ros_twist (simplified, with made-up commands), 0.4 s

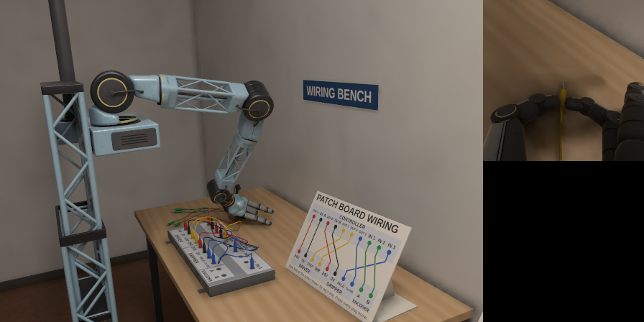R 649 271 9, 65 33 -68, 56 -81 14, 6, tips 0 -17 156, 30 117 164, 0 12 157, -30 121 160. Base. Camera -149 -1488 765, 39 89 -24, 91 -41 -5

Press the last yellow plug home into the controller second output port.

twist: {linear: {x: -0.001, y: 0.000, z: 0.012}, angular: {x: 0.00, y: 0.00, z: 0.00}}
gripper: {position: 0.000}
thumb: {thumb_x: 0.000, thumb_y: 0.007, thumb_z: -0.002}
index: {index_x: 0.000, index_y: -0.020, index_z: 0.012}
middle: {middle_x: 0.000, middle_y: -0.006, middle_z: 0.002}
ring: {ring_x: 0.000, ring_y: -0.007, ring_z: 0.005}
cmd_vel: {linear: {x: 0.000, y: 0.000}, angular: {z: 0.000}}
